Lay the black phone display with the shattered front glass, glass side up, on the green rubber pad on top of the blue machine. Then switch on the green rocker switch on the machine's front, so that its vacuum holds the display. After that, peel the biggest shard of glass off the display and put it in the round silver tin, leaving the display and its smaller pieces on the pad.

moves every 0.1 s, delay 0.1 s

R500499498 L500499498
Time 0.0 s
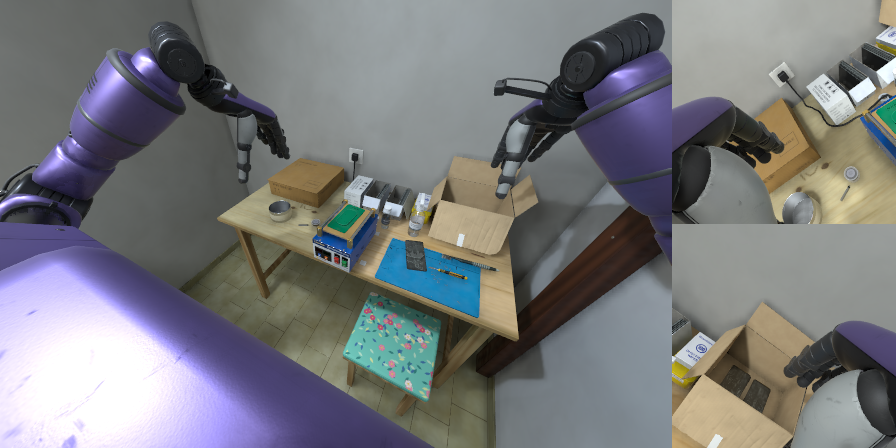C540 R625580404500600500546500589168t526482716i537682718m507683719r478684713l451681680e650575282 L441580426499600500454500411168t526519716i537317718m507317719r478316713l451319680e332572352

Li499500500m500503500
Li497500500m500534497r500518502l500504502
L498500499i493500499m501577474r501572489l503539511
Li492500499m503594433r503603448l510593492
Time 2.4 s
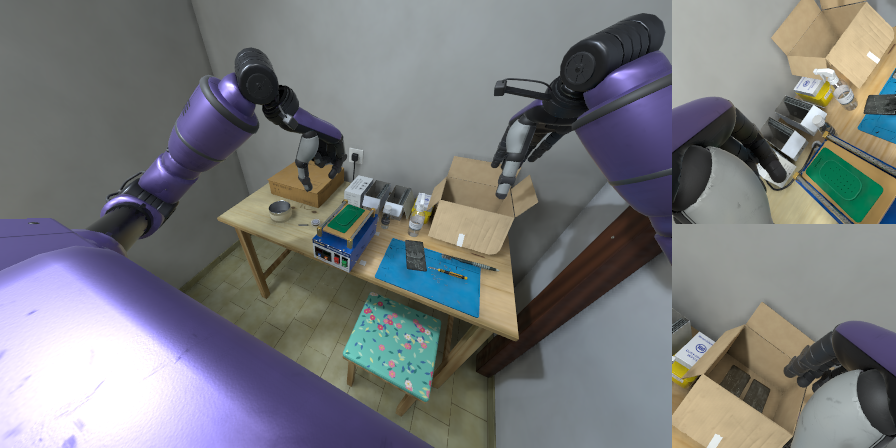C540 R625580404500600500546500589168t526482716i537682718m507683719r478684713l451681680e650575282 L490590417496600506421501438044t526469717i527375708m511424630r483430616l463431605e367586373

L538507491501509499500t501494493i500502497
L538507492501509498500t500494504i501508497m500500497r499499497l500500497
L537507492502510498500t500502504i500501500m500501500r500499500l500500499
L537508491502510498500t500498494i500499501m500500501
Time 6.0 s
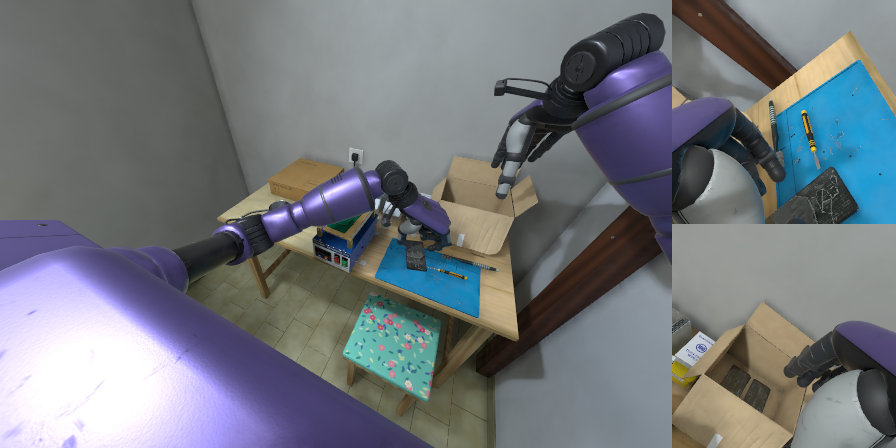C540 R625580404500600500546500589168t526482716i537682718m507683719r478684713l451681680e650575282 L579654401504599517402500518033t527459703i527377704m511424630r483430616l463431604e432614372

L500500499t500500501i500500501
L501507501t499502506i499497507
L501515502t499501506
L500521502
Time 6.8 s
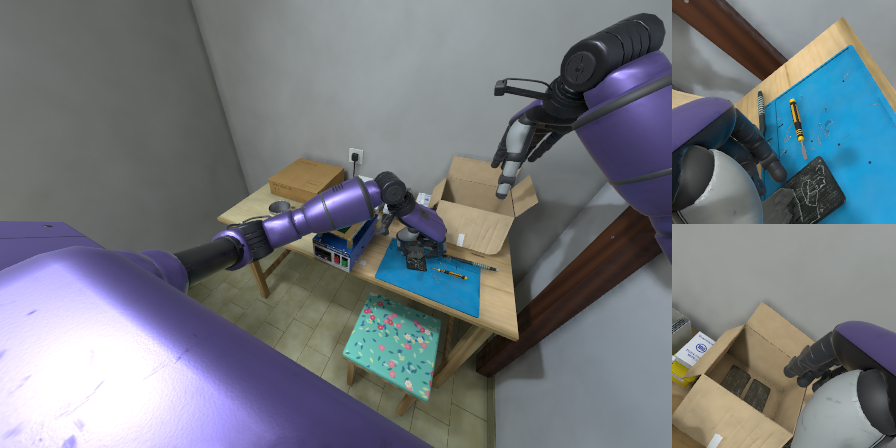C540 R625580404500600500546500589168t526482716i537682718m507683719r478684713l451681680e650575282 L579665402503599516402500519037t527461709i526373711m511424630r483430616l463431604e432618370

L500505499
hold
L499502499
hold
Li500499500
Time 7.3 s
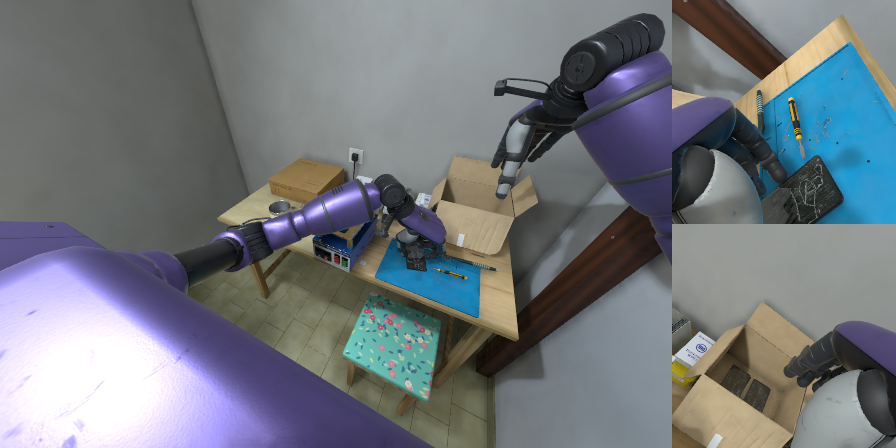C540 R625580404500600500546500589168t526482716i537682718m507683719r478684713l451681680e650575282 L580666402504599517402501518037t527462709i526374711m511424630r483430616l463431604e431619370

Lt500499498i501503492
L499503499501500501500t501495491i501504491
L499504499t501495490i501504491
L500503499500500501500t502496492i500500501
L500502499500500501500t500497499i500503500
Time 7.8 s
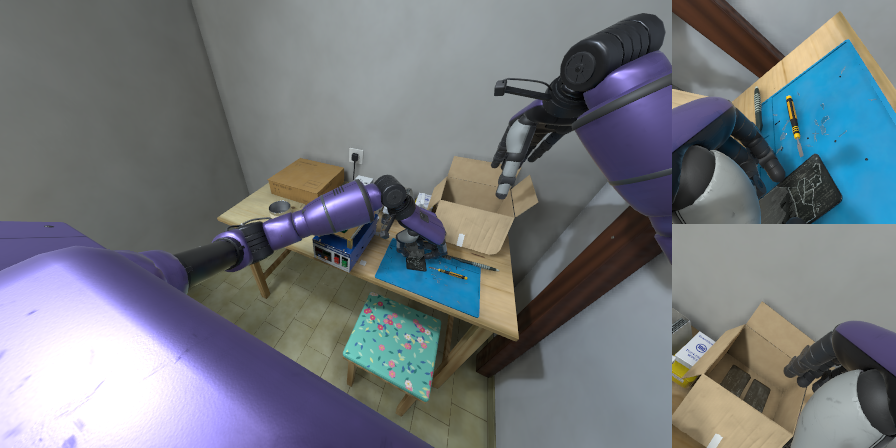C540 R625580404500600500546500589168t526482716i537682718m507683719r478684713l451681680e650575282 L579667402502598517402499518033t528459701i527376702m511424630r483430616l463431604e432619369

Lt499498504i501507499m500500497r499500497l500500498
Lt498496504i501508497m500501494r500500495l501499495
Lt499494502r500500495
L499502499m500500494r500500495l501499496
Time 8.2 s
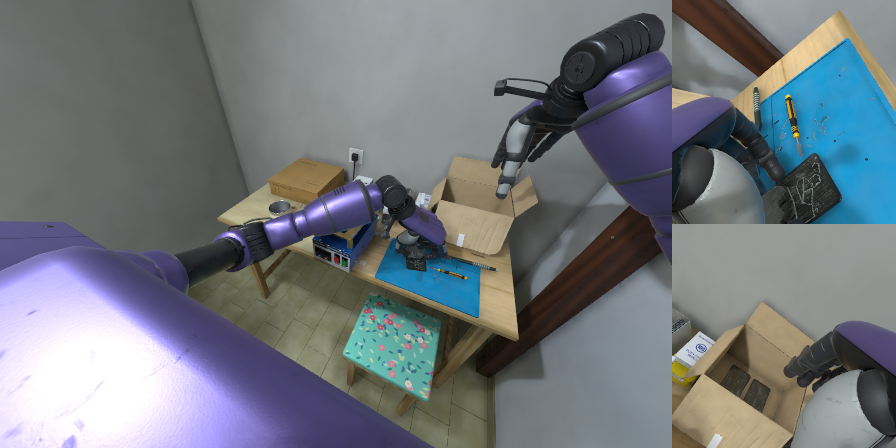C540 R625580404500600500546500589168t526482716i537682718m507683719r478684713l451681680e650575282 L579667402502598517402499518035t527461704i527376703m511424627r483430613l463431602e432618370

L499503499500500500500t500493498i501508497m500500494r500500495l501499496
Lt500494497m500500495r500499495l501499496
L499503499500500500500m500500495r500499495l501499496
L499502499500500502500i501507497m500500495r499499495l500499496
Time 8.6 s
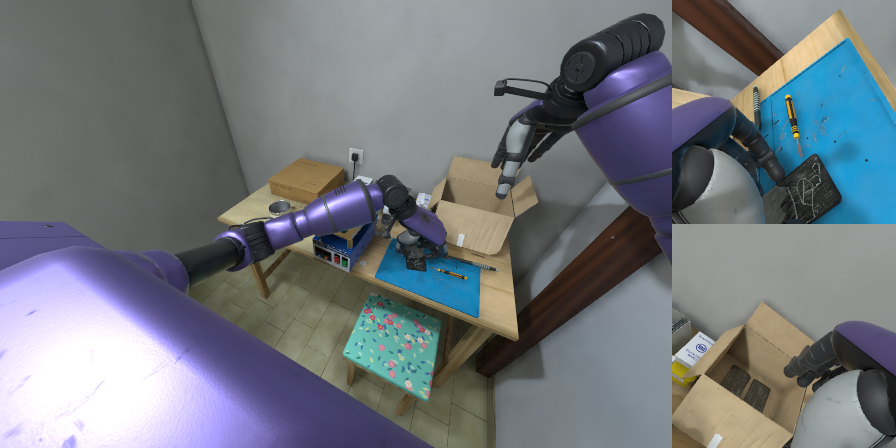C540 R625580404500600500546500589168t526482716i537682718m507683719r478684713l451681680e650575282 L580667402501598517402498518034t527460704i527377702m511424619r483430607l463430596e433618370

L499501499501500503500m500500495r499499495l500499496
L499501499501500503500m500499495r499499496l500499496
hold
L498499499m500498497r500498498l500499498
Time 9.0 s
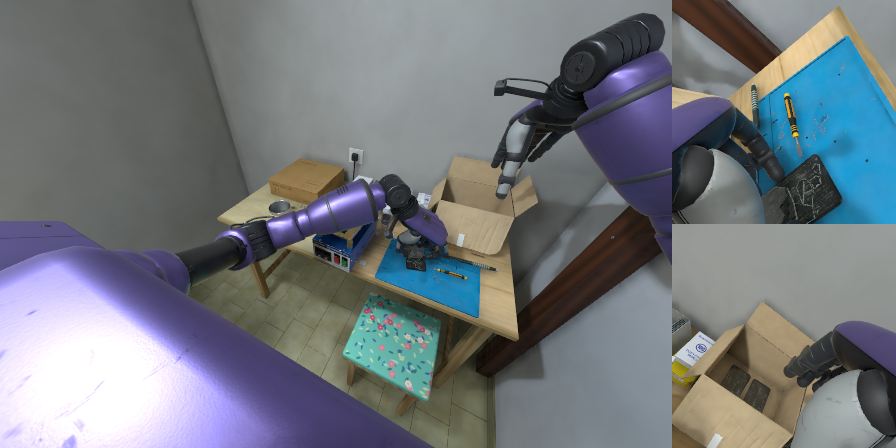C540 R625580404500600500546500589168t526482716i537682718m507683719r478684713l451681680e650575282 L579667402498598518402495517034t526461704i528377701m511424613r483429601l462428591e435617370

L499496499
L499492500i501506499m500498499r500497498l500499499
L500488499
L500484499t501497499i501503499r499498499
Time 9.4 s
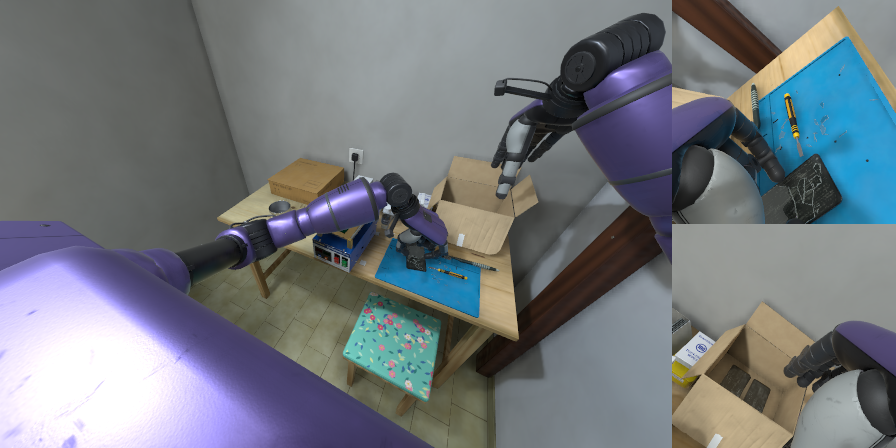C540 R625580404500600500546500589168t526482716i537682718m507683719r478684713l451681680e650575282 L579666402498598518402495518029t527457702i528382700m511422610r483427599l462427589e435616370

L500481499
L499477499t501500496i500501498m500503520r500504518l502505515
L499477499t501498494i500506499
L500485499r500503514e509490504
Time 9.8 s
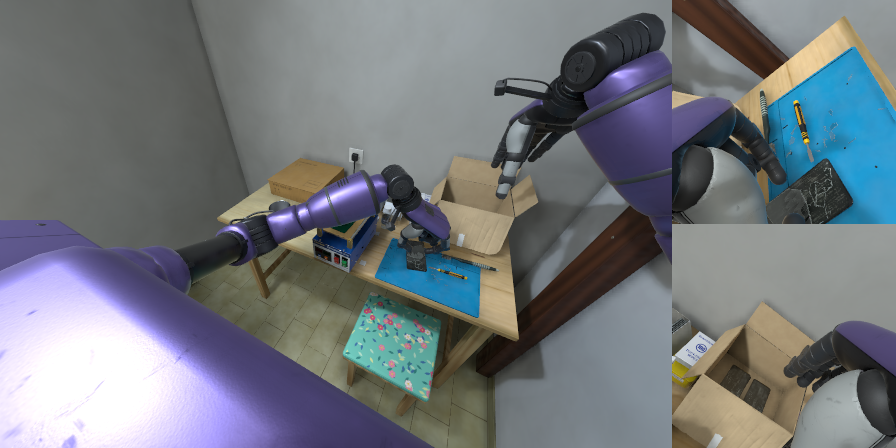C540 R625580404500600500546500589168t526482716i537682718m507683719r478684713l451681680e650575282 L579658402498598518402495518024t528454701i529385699m511422614r483427601l462428592e435613372

L500495499t501497498i501505500
Li501506500l500500501
Li501506500
Lt500493500i500506500
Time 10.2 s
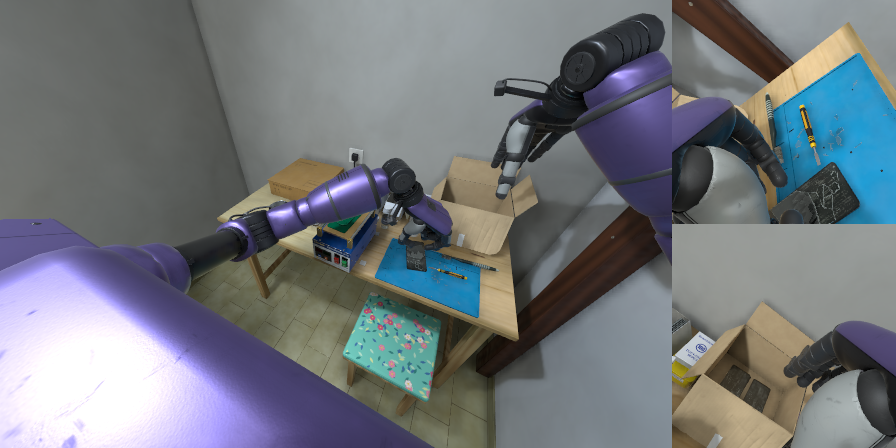C540 R625580404500600500546500589168t526482716i537682718m507683719r478684713l451681680e650576282 L579655402498598518402494518017t529451696i530392699m511424629r483430616l463432604e436611373

R499499498 Li500506500
Lt500498499i499494499
Lt500509500i498485500
Lt499512508i496478512
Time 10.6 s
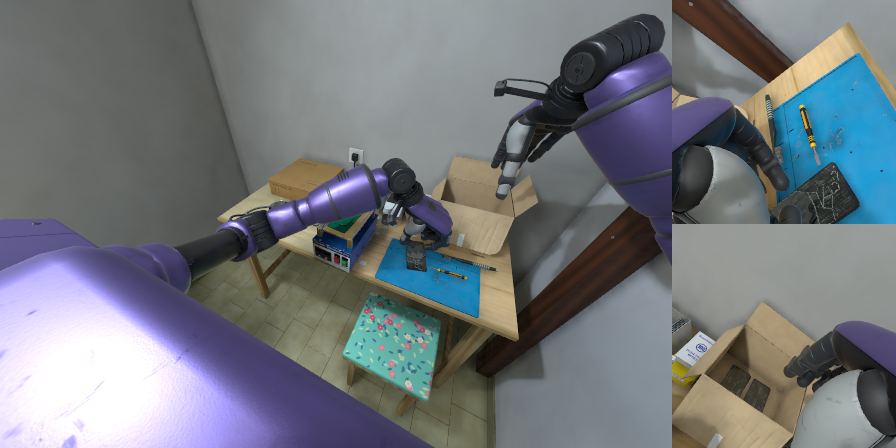C540 R625580404500600500546500589168t526482716i537682718m507683719r478684713l451681680e650576282 L579655402498598518402494518012t529446696i530393698m511424630r483430616l463432604e436611374

L499499499t497513514i497485513
Lt495509512
Lt496506506
Lt499504502
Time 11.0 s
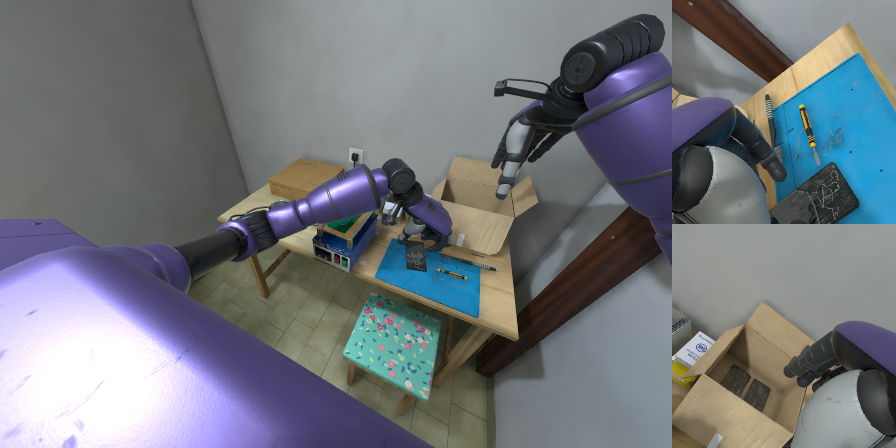C540 R625580404500600500546500589168t526482716i537682718m507683719r478684713l451681680e650576282 L579655402498598518402494518037t525462709i527374711m511424630r483430616l463432604e436611374

Lt499503500
Lt502499498
Lt502499499
hold
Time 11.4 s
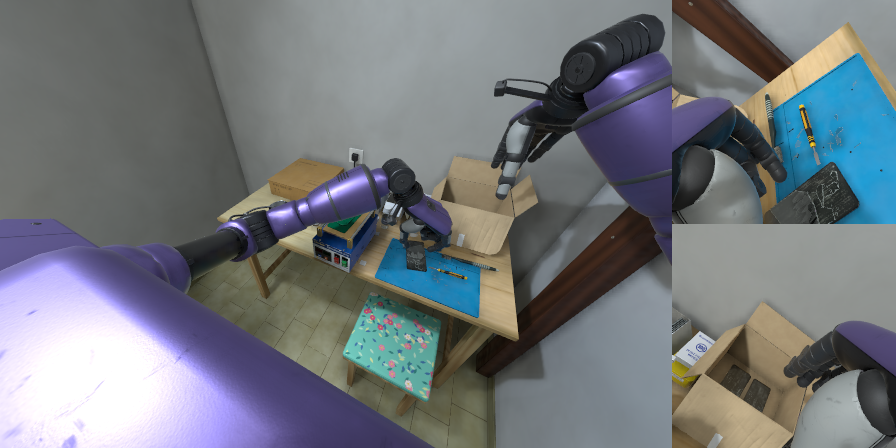C540 R625580404500600500546500589168t526482716i537682718m507683719r478684713l451681680e650576282 L579655402498598518402494518038t525463710i527374711m511424630r483430616l463432604e436611374

hold
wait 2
L500498498
hold
hold
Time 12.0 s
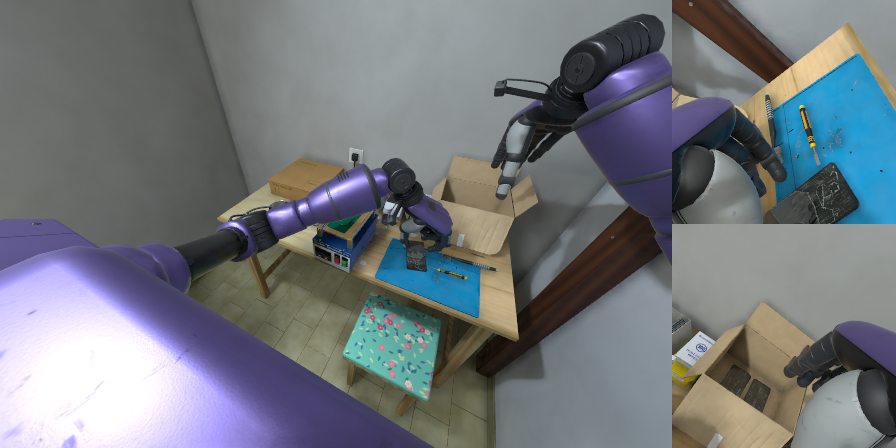C540 R625580404500600500546500589168t526482716i537682718m507683719r478684713l451681680e650576282 L579655401498598518402494518038t527463710i527374711m511424630r483430616l463432604e436611374

hold
L498504499500501498500
L498509499499502496500
L497515500499502496500
L498517500499501497500
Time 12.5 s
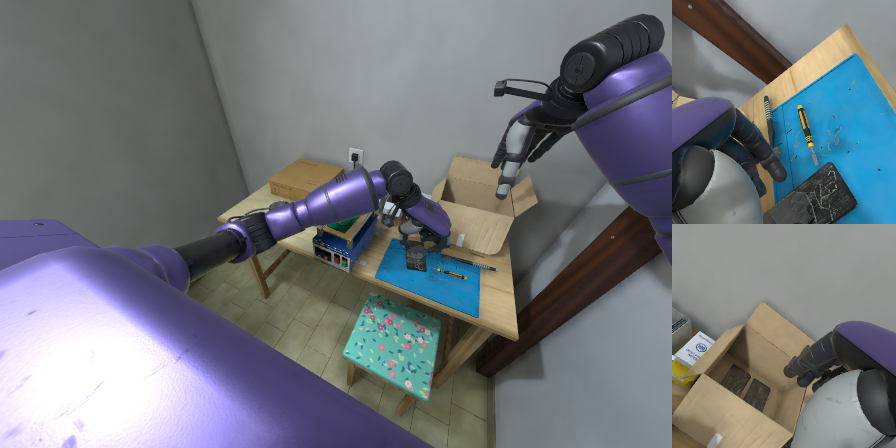C540 R625580404500600500546500589168t526482716i537682718m507683719r478684713l451681680e650576282 L579657401500598518402497519038t527463710i527374711m511424630r483430616l463432604e434613373

L499517499
L500513499
L500509499
L499506499
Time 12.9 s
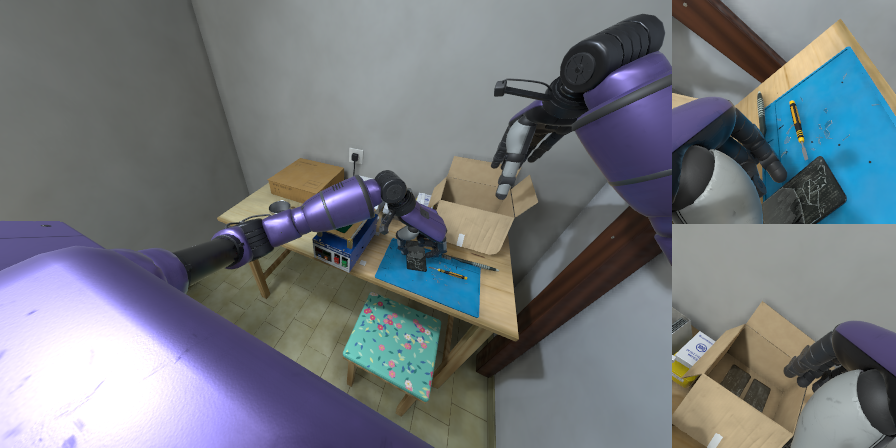C540 R625580404500600500546500589168t526482716i537682718m507683719r478684713l451681680e650576282 L579665401503599517402500520038t527463710i527374711m511424630r483430616l463432604e432617370

L499504499
L499504499
hold
hold
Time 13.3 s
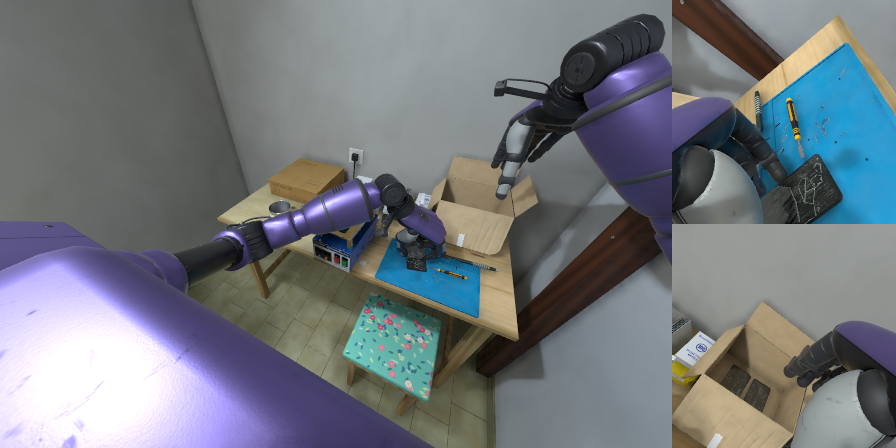C540 R625580404500600500546500589168t526482716i537682718m507683719r478684713l451681680e650576282 L579666402504599517402500520038t527463710i527374711m511424630r483430616l463432604e431618370

L499504499500500500500t500498497i501504492
Lt501495490i501504491
Lt501494497i500502500m500500499r500500499l501500499
L500502498500500499500t500493498i500504502m500500495r500499495l501499496
Lt500492501i500508501m500501494r500500495l501499495
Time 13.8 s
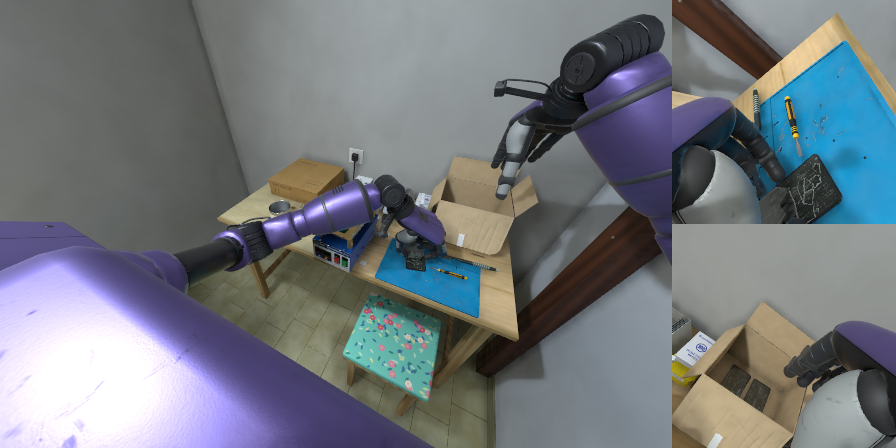C540 R625580404500600500546500589168t526482716i537682718m507683719r478684713l451681680e650576282 L579667402503599517402500520033t527460704i527377706m511424629r483430615l463432604e431618370

Lt500491499i501508498m500500494r500500495l501499496
Lt501491497i501508497m500500494r500500495l501499496
Lm500500494r500499495l501499496
R500499499 Li501507497m500500495r500499495l501499496
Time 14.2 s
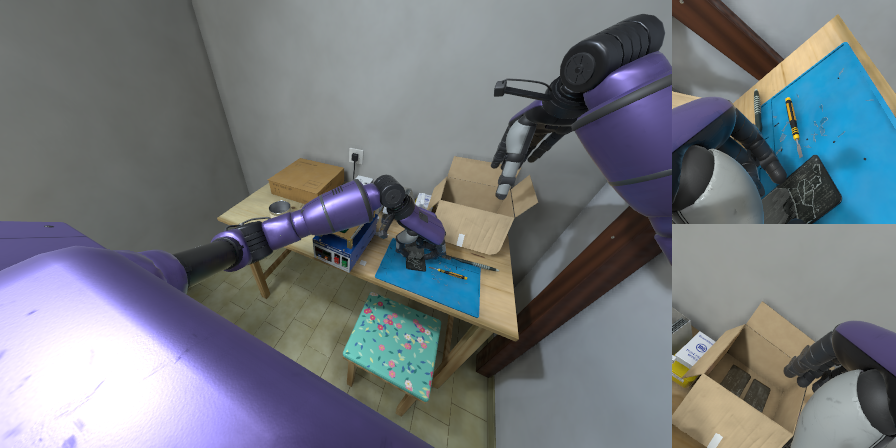C540 R625580404500600500546500589168t526482716i537682718m507683719r478684713l451681680e650576282 L579667401504598517402500520032t527459706i527378707m511424622r483430609l463430598e431618370

L499502499500500498500t501492498i501506498m500500495r500499495l500499496
Lt501493498m500500495r500499495l500499496
Li501505499m500499495r499499495l500499496
L499501500499501499500t501494499m500499496r499499496l500499497
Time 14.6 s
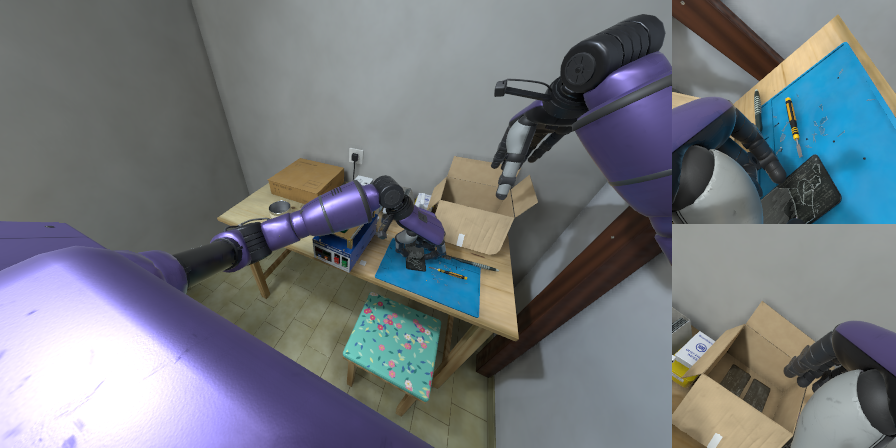C540 R625580404500600500546500589168t526482716i537682718m507683719r478684713l451681680e650576282 L579667401505598517402501520033t527460704i527377706m511424614r483429602l463429592e430619369

L499499500m500498497r499498497l500499497
L499497499500500499500m500498498l500499498
L500493499r500497499
L500489499
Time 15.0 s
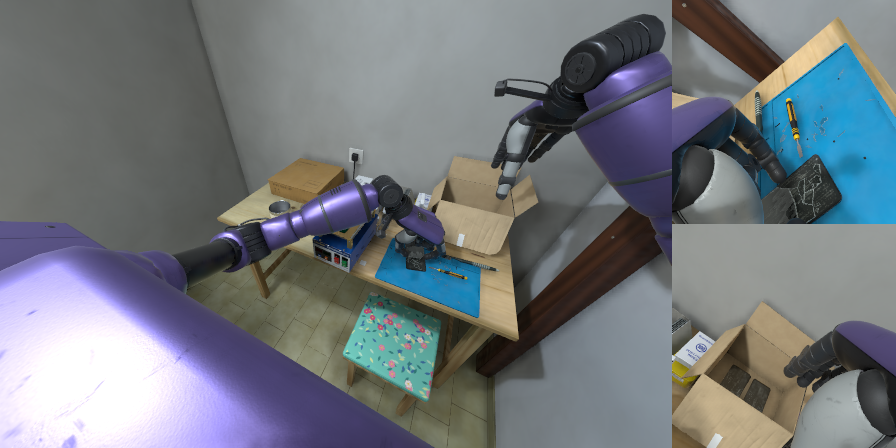C540 R625580404500600500546500589168t526482716i537682718m507683719r478684713l451681680e650576282 L579667401506598517402502521033t527459704i527377706m511422610r482427599l462427589e430619369

L500484499i500504498r499498499
L499481499t500499499i500500499
L499478499t500504499i500497495m500503520r500504517l502505515
L500478499t501500493i501499493
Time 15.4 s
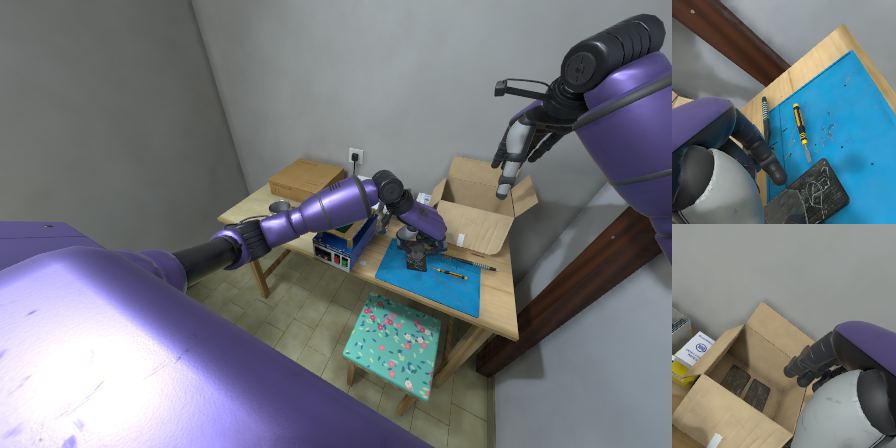C540 R625580404500600500546500589168t526482716i537682718m507683719r478684713l451681680e650576282 L579661401506598517402503520026t527454703i528383705m511421610r482425598l461427589e430617371

L500485499i501500494l501503513
Lt501497495i501503498
Li501505500m500499501
hold
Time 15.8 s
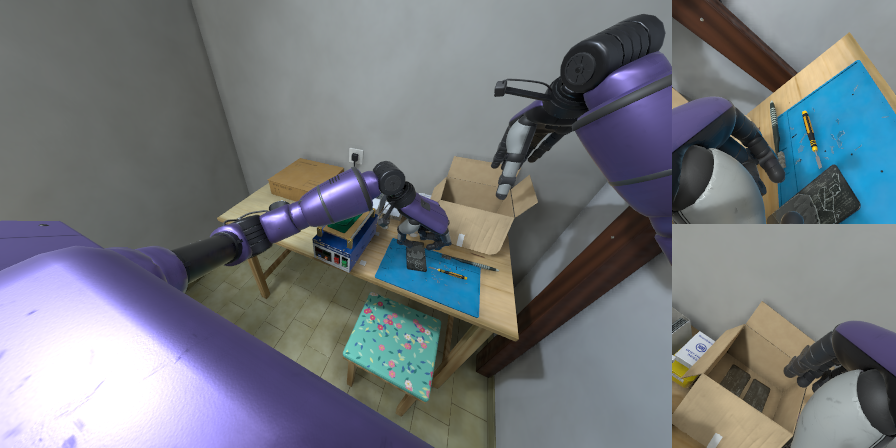C540 R625580404500600500546500589168t526482716i537682718m507683719r478684713l451681680e650576282 L579654401506598517402503521025t528454696i529382698m511424630r483429615l463432604e431615372

Lt500498500i500505500
R500499498 Lt500497500i500505500
L499499499i500505500
L499502499t500504503i498490506
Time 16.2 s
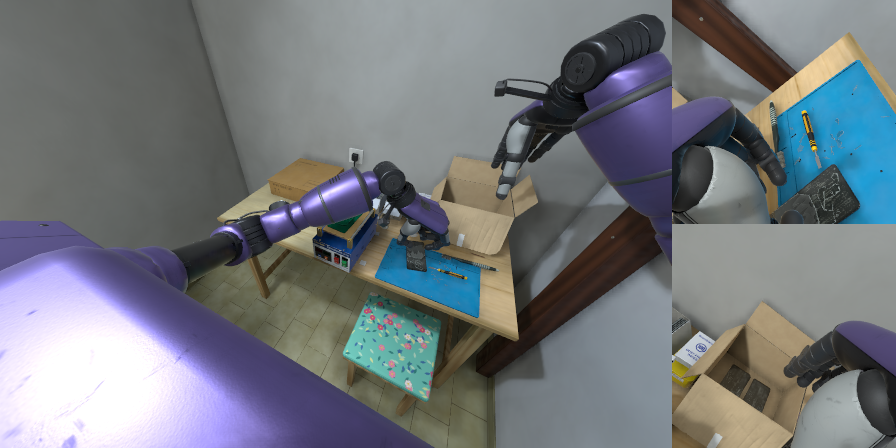C540 R625580404500600500546500589168t526482716i537682718m507683719r478684713l451681680e650576282 L579655401506598517402502521020t529452696i529388698m511424630r483429615l463432604e431615372

L500506499500500501500t499508510i498488510
L501512499500500502500t497512513i498489509
L501515499i499495506
R499499499 L500517499501501501500t496508505i499496503
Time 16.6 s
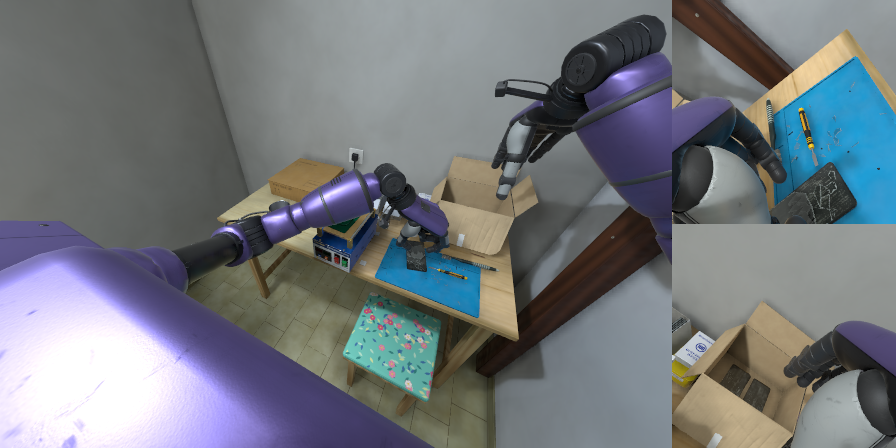C540 R625580404500600500546500589168t526482716i537682718m507683719r478684713l451681680e650576282 L579659402504599516402501521035t527461708i527377708m511424630r483429615l463432604e432616371

L499515499t499502501
L499513499t500499500
L499509499t502498499
L500505499t502495497i501505491
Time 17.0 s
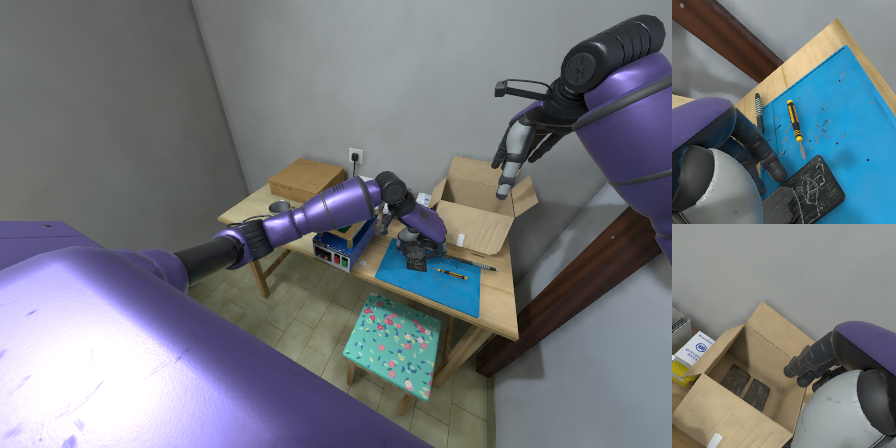C540 R625580404500600500546500589168t526482716i537682718m507683719r478684713l451681680e650576282 L579665402503599517402499522040t525464711i527373711m511424630r483429615l463432604e432617370

Lt503494488
L499502498t502495490i501505491
L499502498t501497492i499498504
L499501499t500498502i501503498m500500499l501500499
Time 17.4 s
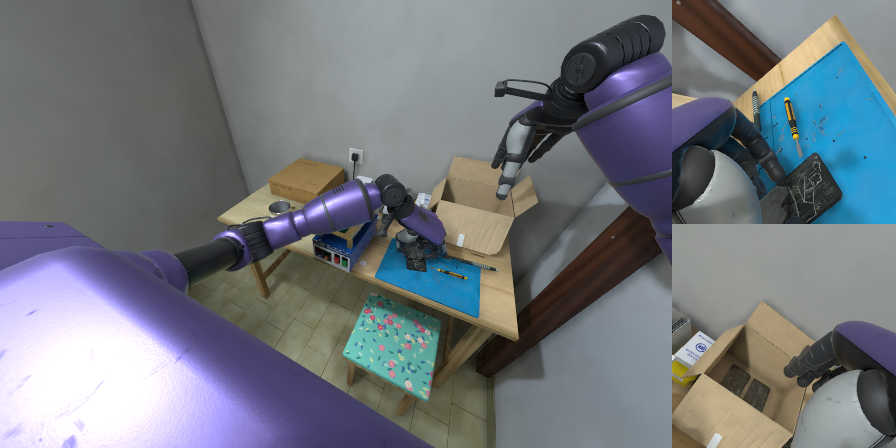C540 R625580404500600500546500589168t526482716i537682718m507683719r478684713l451681680e650576282 L579667401503598517402500521030t528457701i528379701m511424630r483429615l463432604e432618370

Lt500497503i501505497m500500495r500500496l501499496
Lt499496503i501506495m500501494r500500495l501499495
L500502499t500496500i501504497m500501494r500500495
Lt500502498i499497499m500500504r500500504l500501503
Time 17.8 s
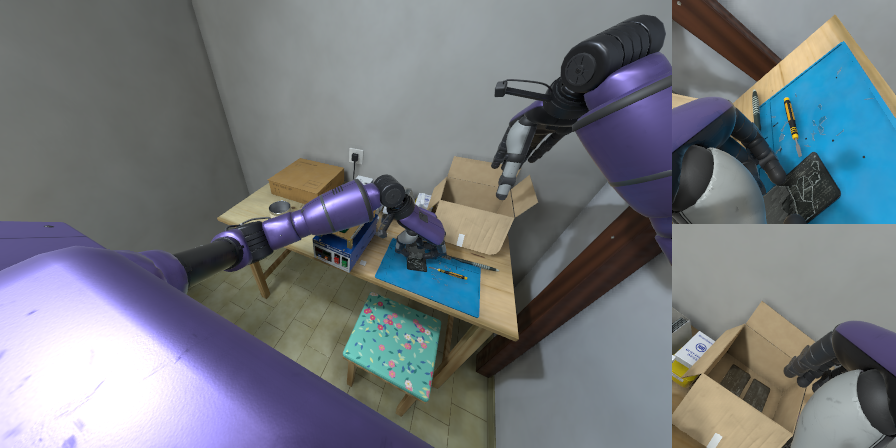C540 R625580404500600500546500589168t526482716i537682718m507683719r478684713l451681680e650576282 L579667402504598517402500521025t528455702i529384699m511424626r483429612l463431601e431618370

Lt503500493m500500504r500500504l500500503
Lt502499495l500500503
L500498499500500498500t501500501i498493510m500500502r500500501l500500502
L499493499499500496500t498505512i498492514r500500501
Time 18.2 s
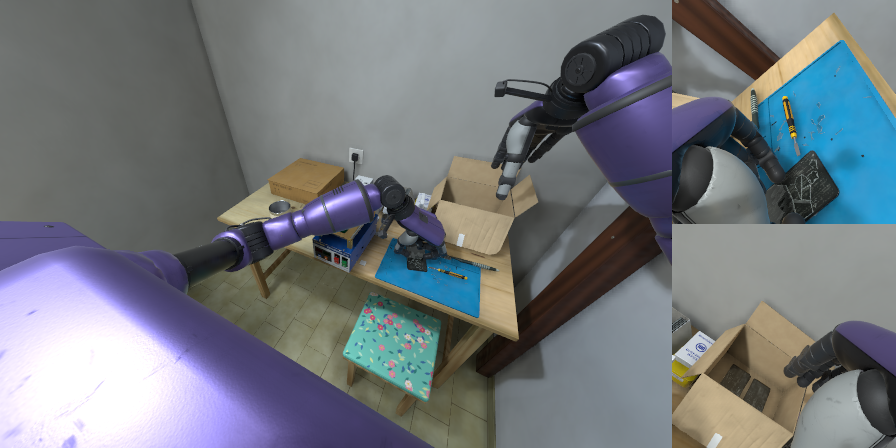C540 R625580404500600500546500589168t526482716i537682718m507683719r478684713l451681680e650576282 L579668401503598517402499521026t530455696i529381698m511424628r483429615l463431603e431619369

L499492499499500496500t495512514i498493513
Lt494506509i499495507
Lt496506504i500500501
Lt501500500i500501499
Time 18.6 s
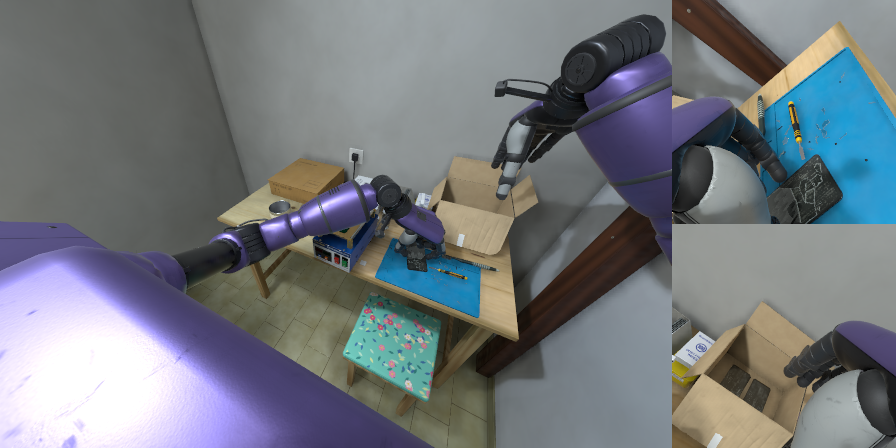C540 R625580404500600500546500589168t526482716i537682718m507683719r478684713l451681680e650576282 L579665401508598516402504521039t525463710i526372713m511424630r483429615l462432605e429620369

Lt499502497i500501498
L499503500501500503500t500506496
L500503500501500504500t499504497
Lt501499500
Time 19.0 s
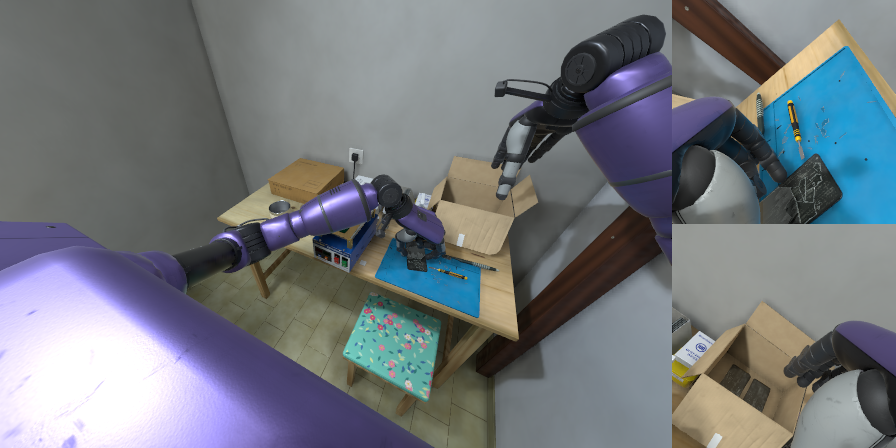C540 R625580404500600500546500589168t526482716i537682718m507683719r478684713l451681680e650576282 L579666401506598516402502521039t525464708i526373711m511424630r483429616l462432605e431619369

Lt502497502
L499501499t501497502
hold
Lt500497499i500501500
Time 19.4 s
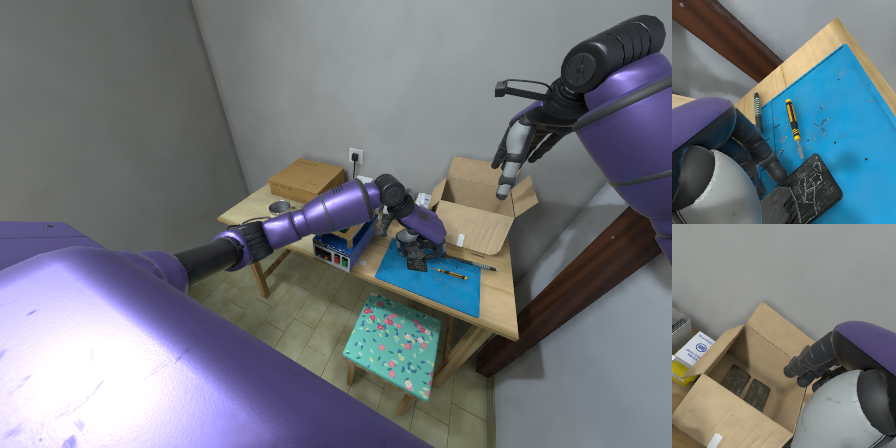C540 R625580404500600500546500589168t526482716i537682718m507683719r478684713l451681680e650576282 L580666401504598517402501521038t526463709i526374711m511424630r483429616l462432605e432618370

L500502499t501495498i501504499m500500498r500500499l501500498
L500503499500500501500t501491498i501507499m500500495r500500495l501499495
L499504499t501489497i502511498m500501494
Lt501490498i502511498m500500494r500500495l501499496
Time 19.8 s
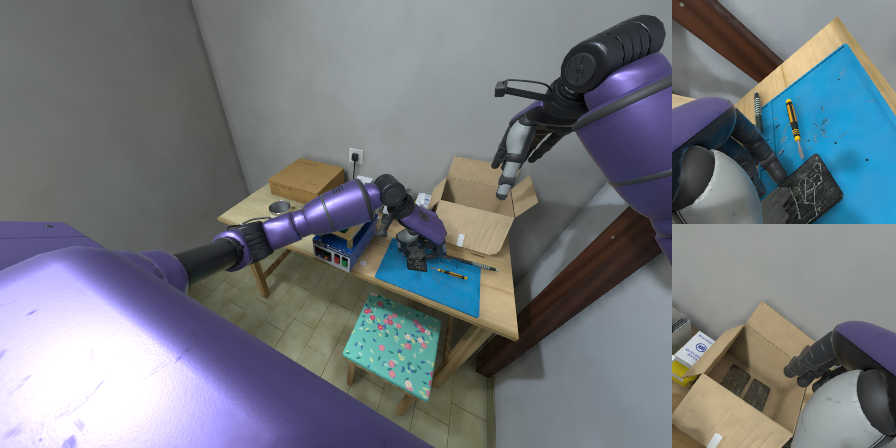C540 R625580404500600500546500589168t526482716i537682718m507683719r478684713l451681680e650576282 L580666402504599517402501521033t527459707i526375710m511424628r483429614l463431603e432618370

L498505499501500501500m500500494r500500495l501499496
Lt501492498m500500494r500499495l501499496
Lt501491497i501509498m500500495r500499495l501499496
Lm500500495r500499495l500499496
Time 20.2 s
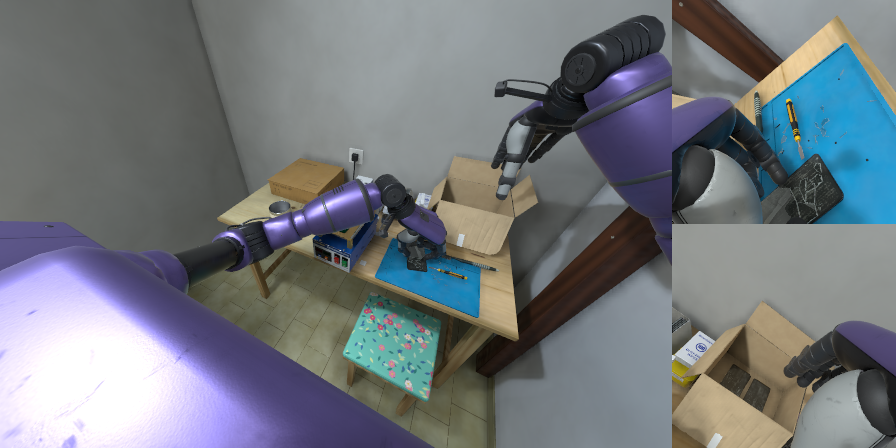C540 R625580404500600500546500589168t526482716i537682718m507683719r478684713l451681680e650576282 L580666402504598518402500521030t527457707i527378710m511425619r483429606l463430596e432618370

Lm500500495r499499495l500499496
Lm500499495r499499495l500499496
Lt501488496i502511497r499498496l500499497
Lm500498497l500499497
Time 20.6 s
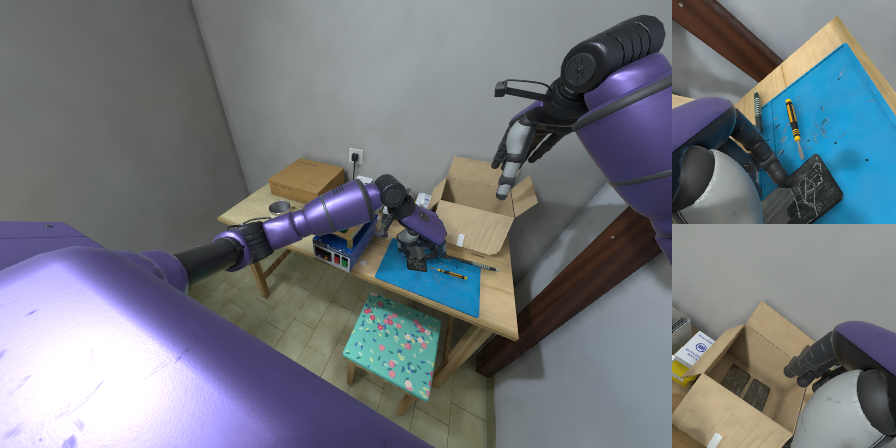C540 R625580404500600500546500589168t526482716i537682718m507683719r478684713l451681680e650576282 L580666402504598517402500521031t527458707i527378710m511424612r483428600l462428591e432618370

L498504499m500498498r500498498
L498503499m500498498r500497498l500499499
hold
Lr499498499
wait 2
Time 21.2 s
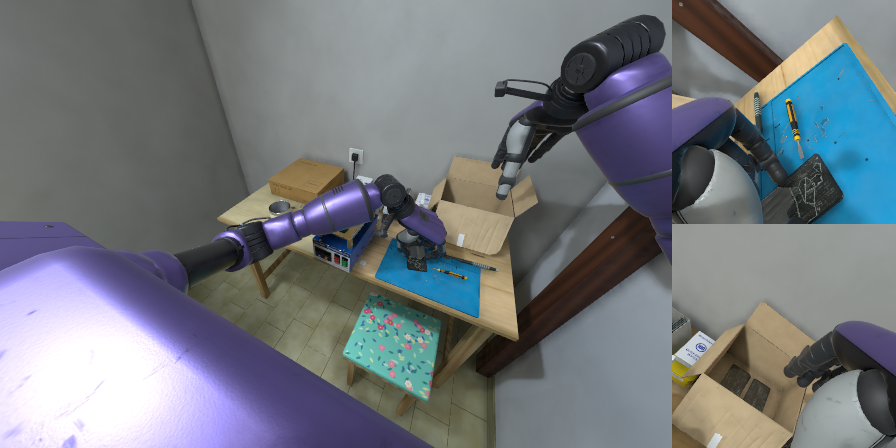C540 R625580404500600500546500589168t526482716i537682718m507683719r478684713l451681680e650576282 L580666402504598517402500521032t527457706i527378709m511421610r482425598l461426589e432618370

L499502499
L499501499
L498500499
L498499499
L499498499
L499497499
L500496499
L500494499
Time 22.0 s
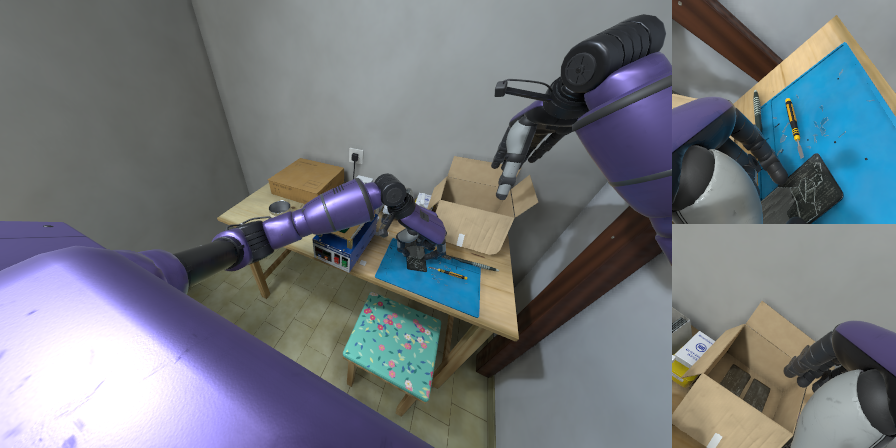C540 R625580404500600500546500589168t526482716i537682718m507683719r478684713l451681680e650576282 L579666401503598517402500521032t527457706i527378710m511421610r482425598l461426589e432618370

L500493499
L500493499
hold
hold
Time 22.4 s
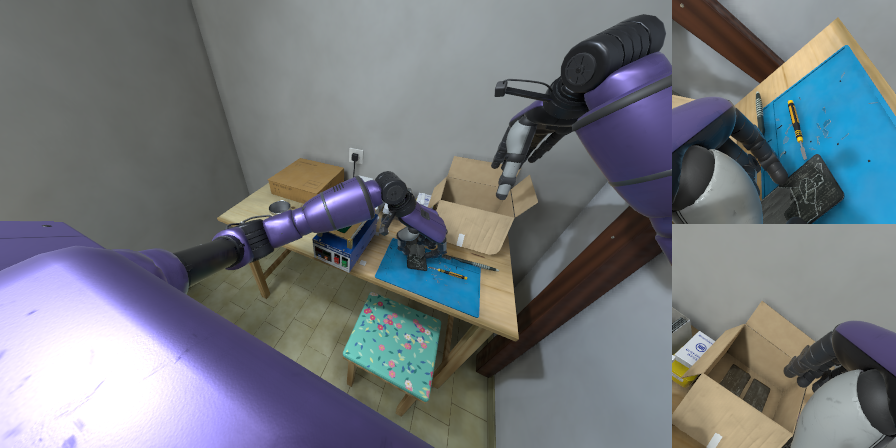C540 R625580404500600500546500589168t526482716i537682718m507683719r478684713l451681680e650576282 L579664402503598517402499521032t527457706i527378710m511421610r482425598l461426589e432617370

hold
L498487499
L496474500
L494461501
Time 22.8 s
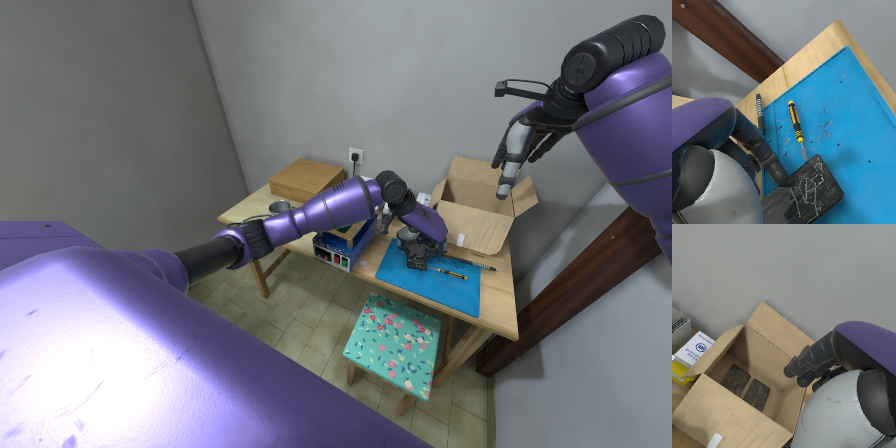C540 R625580404500600500546500589168t526482716i537682718m507683719r478684713l451681680e650576282 L579660401504598518402500521032t527457706i527378710m511421610r482425598l461426589e432615371

L492455500
L492451501
L491451501
L488452503
